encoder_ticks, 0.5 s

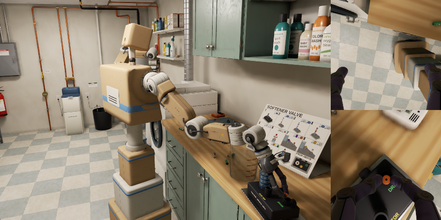R joints 18 42 69 57 4 -69 82, 197 -880 96, 16 -52 -84, -95 -30 0, 11, tips 0 -13 146, 0 14 147. L joints 132 48 -122 106 -84 26 -129, 365 367 276, 0 0 -100, 0 -100 0, 126, tips 0 75 146, 0 -74 147. Torso joints 618. Base. Camera -600 -1337 642, 51 82 -26, 85 -53 -2
2254,2529,2833,2696,2096,1264,2986,11,0,-13,146,0,14,147,3552,2597,662,3255,1092,2342,586,126,0,75,146,0,-74,147,618,0,0,2048

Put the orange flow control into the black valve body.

2269,2553,2826,2627,2094,1307,2987,0,0,-4,142,0,2,142,3552,2597,661,3255,1092,2342,585,126,0,75,146,0,-74,147,618,0,0,2048
